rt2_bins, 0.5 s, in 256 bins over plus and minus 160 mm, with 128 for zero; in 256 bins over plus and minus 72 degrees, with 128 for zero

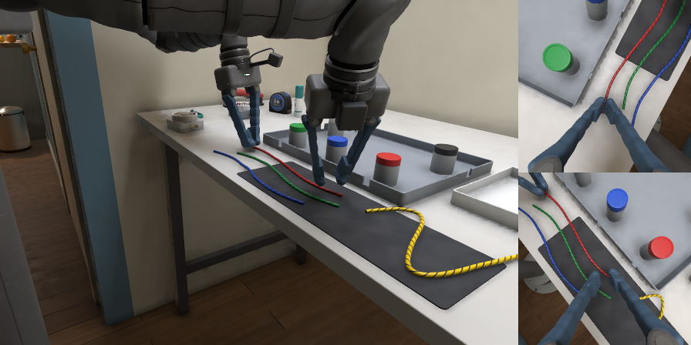R 672 60 839, -5 36 -93, 97 24 4, 17. L 499 257 820, 23 -11 -97, -45 -89 0, 1. Camera 657 -457 1042, -17 91 -38, 98 20 2

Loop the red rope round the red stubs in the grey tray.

0 106 156 131 110 120 169 220 97 154 131 128 128 128 255
